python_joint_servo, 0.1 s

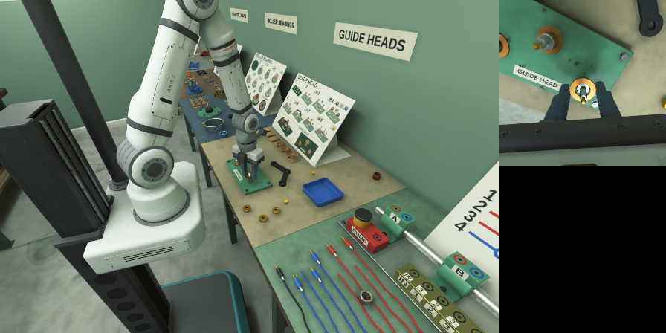R joints -27 27 140 -2 13 -10, 359 153 53, 0 -1 -100, 63 -77 1, 36. Torso joints 568. Base. Camera 222 -574 637, 15 79 -59, 97 -23 -6
arm.servo_j([-0.479, 0.467, 2.441, -0.037, 0.235, -0.171])
arm.gripper.move(0.036)
torso.move(0.568)
base.move(0.000, 0.000, 0.000)

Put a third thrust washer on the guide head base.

arm.servo_j([-0.478, 0.480, 2.438, -0.040, 0.224, -0.170])
arm.gripper.move(0.025)
